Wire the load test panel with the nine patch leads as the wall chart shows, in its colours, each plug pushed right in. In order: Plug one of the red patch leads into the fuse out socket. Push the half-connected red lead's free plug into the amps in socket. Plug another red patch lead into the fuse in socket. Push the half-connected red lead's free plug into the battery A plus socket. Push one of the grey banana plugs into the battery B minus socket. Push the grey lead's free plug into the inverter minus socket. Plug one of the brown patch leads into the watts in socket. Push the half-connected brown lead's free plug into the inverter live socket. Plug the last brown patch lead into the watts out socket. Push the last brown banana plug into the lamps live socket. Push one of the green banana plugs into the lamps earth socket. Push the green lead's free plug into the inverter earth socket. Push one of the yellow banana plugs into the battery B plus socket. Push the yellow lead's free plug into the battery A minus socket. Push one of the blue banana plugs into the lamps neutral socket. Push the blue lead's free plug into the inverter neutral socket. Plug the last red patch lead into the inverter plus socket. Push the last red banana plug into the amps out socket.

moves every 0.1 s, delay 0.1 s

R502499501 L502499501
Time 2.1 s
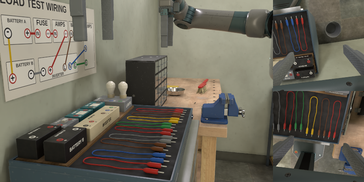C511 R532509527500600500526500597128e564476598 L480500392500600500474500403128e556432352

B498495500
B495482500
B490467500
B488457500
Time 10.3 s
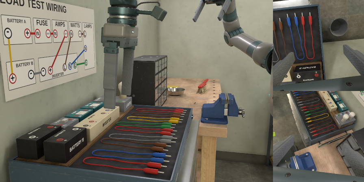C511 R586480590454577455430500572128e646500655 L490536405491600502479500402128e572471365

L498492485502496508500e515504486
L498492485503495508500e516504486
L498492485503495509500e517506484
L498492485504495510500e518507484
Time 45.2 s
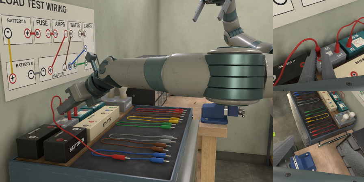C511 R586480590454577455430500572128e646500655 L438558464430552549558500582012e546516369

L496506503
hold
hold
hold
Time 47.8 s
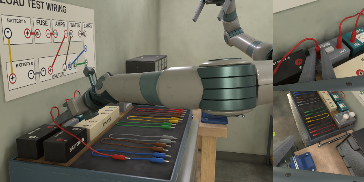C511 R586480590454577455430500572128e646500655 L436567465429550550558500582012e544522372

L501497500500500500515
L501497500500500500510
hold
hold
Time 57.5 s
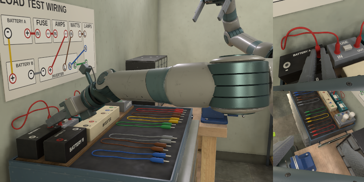C511 R586480590454577455430500572128e646500655 L433564451423550539545500589012e547520367

L501498500500500500515
L501498500500500500510
hold
hold
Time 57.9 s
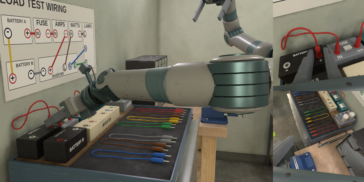C511 R586480590454577455430500572128e646500655 L433564452423550539545500589022e547519368

L502498499
L505495498
L510491496
L516487494499500499500
L524484493497499495500
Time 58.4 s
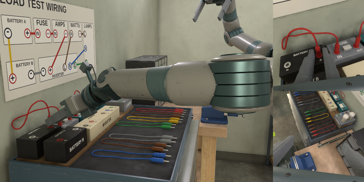C511 R586480590454577455430500572128e646500655 L434563451423551539545500589022e548519367

L534484493495499491500e510480492
L544487496493498485500
L551494499490497480500
L557499502488497475500
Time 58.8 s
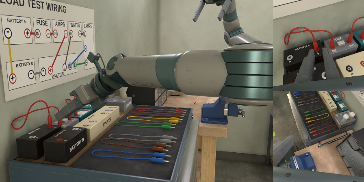C511 R586480590454577455430500572128e646500655 L444558449427559535544500590022e552514363

L562503504486497472500e492469517
L564504505486497470500
L566504506486496468500
L566504506486496468500
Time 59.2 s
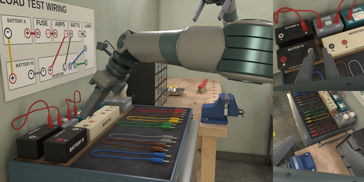C511 R586480590454577455430500572128e646500655 L464559450447582523540500591022e551504366

L567503506486496467500
L567502506487496468500e483477534
L567500506487496467500
L566502506488496467500
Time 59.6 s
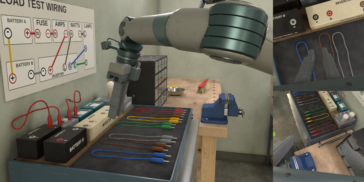C511 R586480590454577455430500572128e646500655 L486560452480598507536500593022e546497376

L564505506488495467500
L561511505489495468500
L557517505490496470500
L550522504491497473500
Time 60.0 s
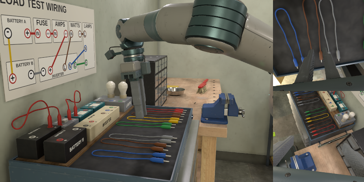C511 R586480590454576455430500572128e646500655 L507562455517598494531501595022e541493386

L540523504493497477500e485515520
L530521503495498483500
L521516502497498489500
L514511501
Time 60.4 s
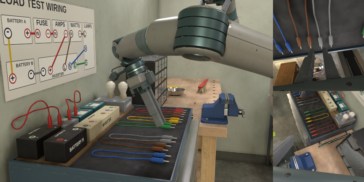C511 R586480590454577455430500572128e646500655 L522569456544589486528501596022e536498392

hold
hold
hold
hold
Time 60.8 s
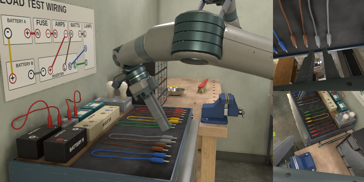C511 R586480590454576455430500572128e646500655 L525572457548587486527501596022e535500393

hold
hold
L500500498
hold
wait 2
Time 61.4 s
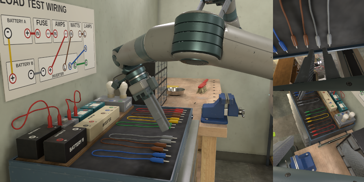C511 R586480590454576455430500572128e646500655 L525572456548587486527501596022e535500393

hold
L501504500
L501509500
L502516500500499500500
L502521500
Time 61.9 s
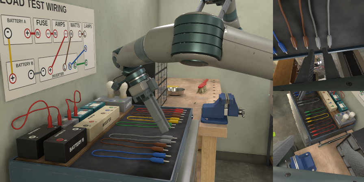C511 R586480590454576455430500572128e646500655 L525574457548587486527501596022e534501393

L501521500
L501518499
L501513499
L501509499
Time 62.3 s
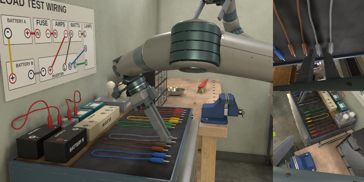C511 R586480590454576455430500572128e646500655 L525581457548586486526501596022e533504393

hold
hold
hold
L501500499500500500479
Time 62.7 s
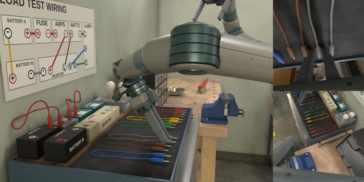C511 R586480590454576455430500572128e646500655 L525583457548587486526501596022e533505393

hold
hold
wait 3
L501495499
L500491499
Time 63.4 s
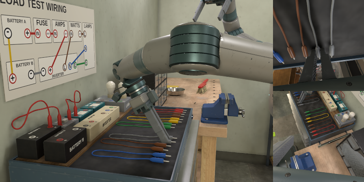C511 R586480590454576455430500572128e646500655 L525583457548587486526501596012e533506393

L496485499501500503500
L492480498502501506500
L484476496504501512500
L477474495505502517500
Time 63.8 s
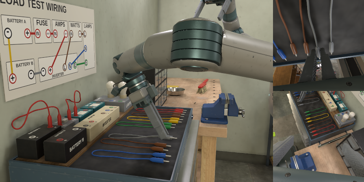C511 R586480590454576455430500572128e646500655 L523578456545589487527501596012e534503392

L468474493507503522500e516480480
L461476492508504527500
L456477492510504530500
L454478492510505531500
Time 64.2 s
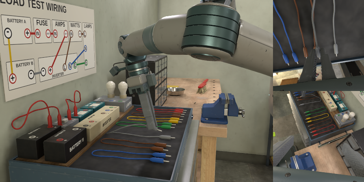C511 R586480590454576455430500572128e646500655 L512570454519598493530501595012e539497386

L454477492511505532500
L454476492511505532500
L454476492512504532500
L454476493513504531500e525512465
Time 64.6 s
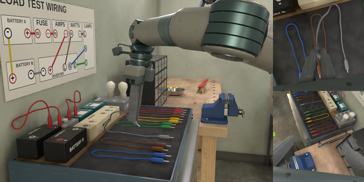C511 R586480590454576455430500572128e646500656 L496562452482598506535501594012e547496374

L454479493513504531500e524518466
L453482493514505531500e524521468
L453486492514505531500
L452489491514504530500
